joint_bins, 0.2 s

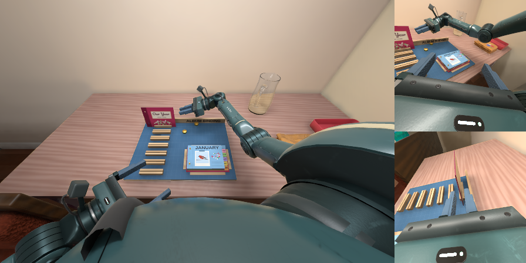R joints 43 22 -9 47 -89 73 -84, 646 -217 894, 42 84 -33, 89 -45 0, 20. L joints 18 55 -56 142 -136 19 1, 295 3 983, 32 -93 -20, -95 -33 1, 110. Torso joints 404. Base. Head -27 46. Camera 101 -36 1332, 62 -31 -72, -45 -89 0

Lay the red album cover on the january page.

131 124 126 123 127 125 126 46 128 128 128 128 128 128 128 255 128 128 128 128 128 128
